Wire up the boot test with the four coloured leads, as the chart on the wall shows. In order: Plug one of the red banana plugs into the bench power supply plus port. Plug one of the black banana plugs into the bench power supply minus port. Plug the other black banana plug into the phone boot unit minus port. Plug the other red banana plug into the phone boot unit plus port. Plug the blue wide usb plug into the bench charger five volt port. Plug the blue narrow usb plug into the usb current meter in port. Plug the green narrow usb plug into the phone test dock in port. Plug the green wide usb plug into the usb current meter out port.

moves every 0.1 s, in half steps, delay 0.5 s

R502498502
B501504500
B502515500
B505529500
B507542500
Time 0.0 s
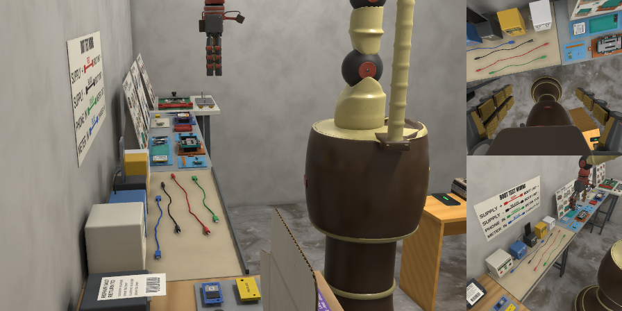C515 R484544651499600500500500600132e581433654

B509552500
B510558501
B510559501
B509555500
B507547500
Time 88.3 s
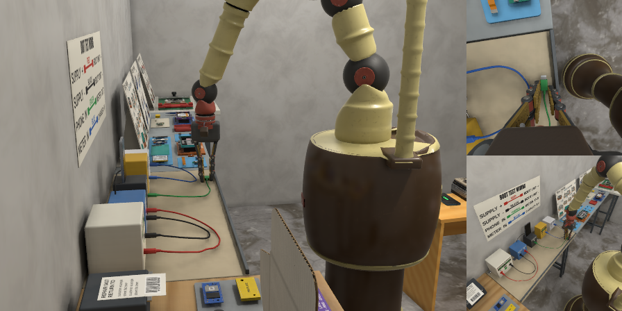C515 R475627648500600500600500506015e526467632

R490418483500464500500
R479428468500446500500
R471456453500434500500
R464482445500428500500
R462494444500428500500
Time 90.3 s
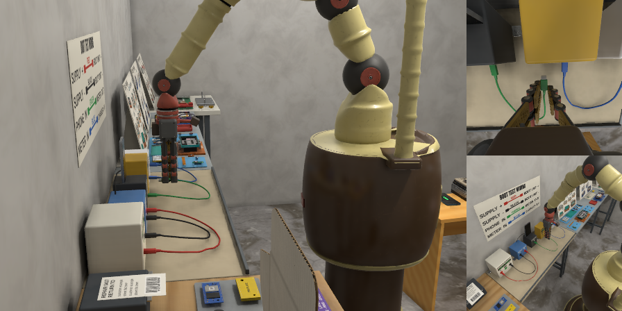C515 R449616613498600499485500599015e519467612

hold
hold
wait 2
R490498501
R478498500502500500500
R474498501
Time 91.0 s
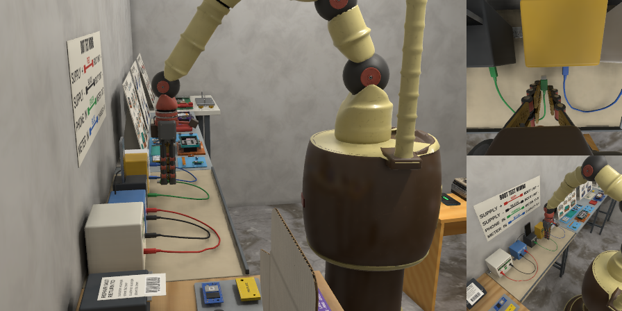C515 R448617613498600499484501599015e518468612

R478498498
R482496498500500502500
R484494500
R484492500
R480492500
R476490498
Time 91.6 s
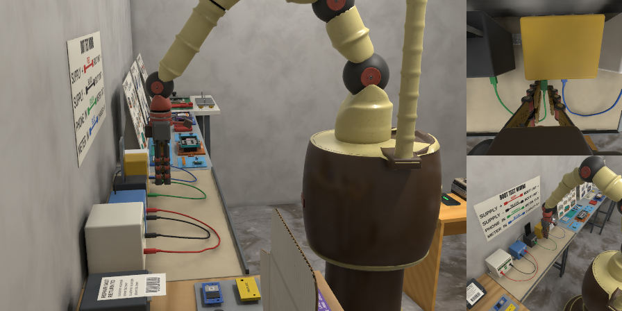C515 R444617613498600500484500599015e516470611

R476490498
R480490500
hold
hold
R492494501
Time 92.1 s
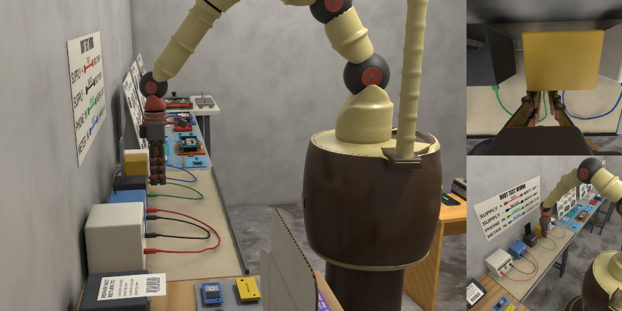C515 R441617612499600500484500599015e514472611

R498496502
R504498504
R508498503
R508498503
R508498503
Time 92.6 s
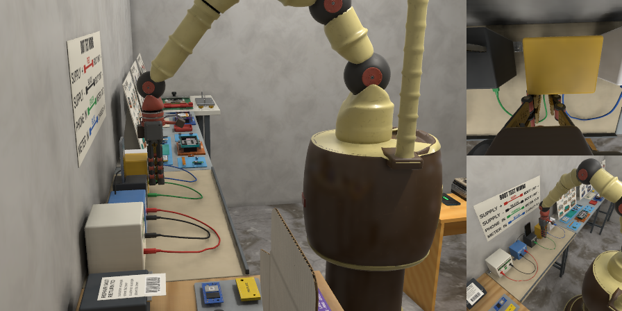C515 R440617612500600500484500599015e513473611

hold
hold
R504496502500500500500
hold
hold
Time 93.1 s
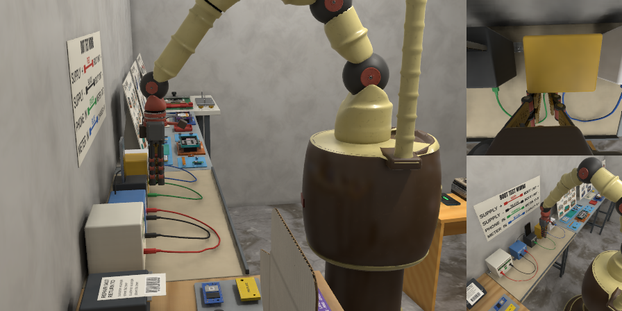C515 R440617612497600500484499599015e514471611

hold
R504496502500500500513
hold
hold
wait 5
R504492504500500500517
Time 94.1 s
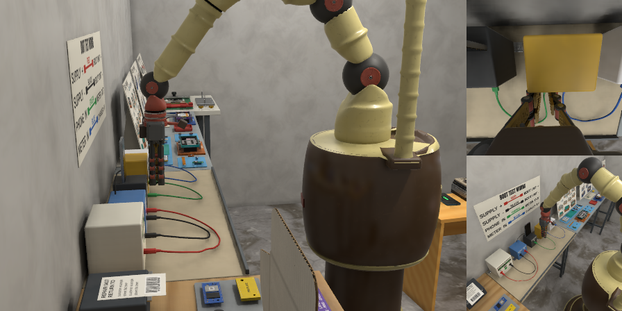C515 R440617612497600500483499599018e515471611

R511480505500500498500
R519458506500500496540
R533430507500500496540
R547410507500500496538
R565404509
R569410511
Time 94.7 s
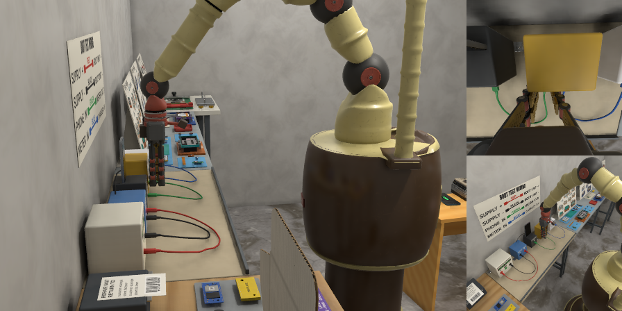C515 R440617612497600500483499599028e515471611

R563424510
R549444509
R533464507
R519478504
hold
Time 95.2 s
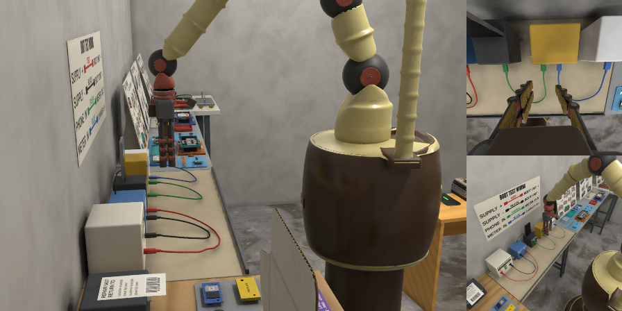C515 R448602614499600500483500599052e528458612

R504494502
hold
hold
hold
hold
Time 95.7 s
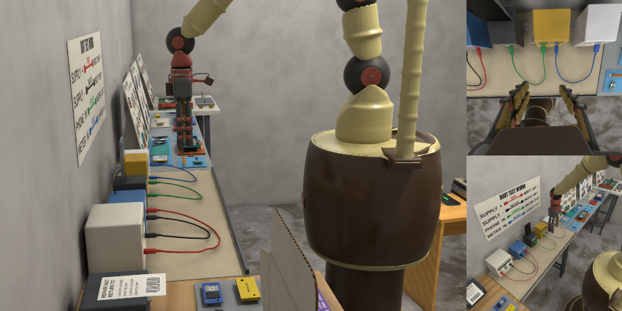C515 R461586616500600500483500599070e541449612

hold
hold
hold
hold
hold
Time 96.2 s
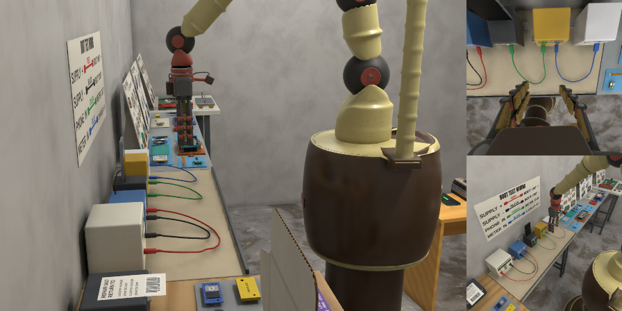C515 R462586616500600500483500599070e542449612

hold
hold
hold
hold
hold
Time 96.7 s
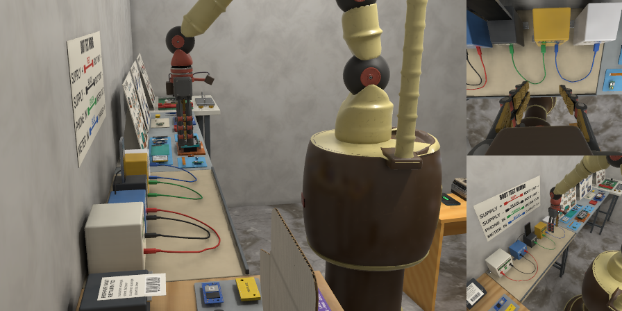C515 R461586616500600500483500599070e541449612

done
